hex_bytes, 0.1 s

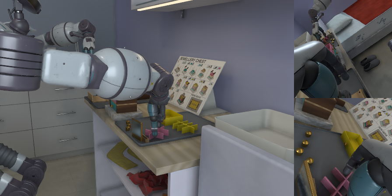R 40 351 978, 1 100 6, 21 -6 98, 39, tips 22 17 153, 21 99 154, 8 55 93. L -348 168 1566, 1 100 -5, -36 5 93, 23, tips 21 -37 153, 33 -80 155, 9 -80 154. Base. Camera 388, 0 23 97, 100 0 0

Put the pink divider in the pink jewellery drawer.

80080081B800800800AB1800800800800800800800800800800800800800800800CDA800800800800800800800800800800800800
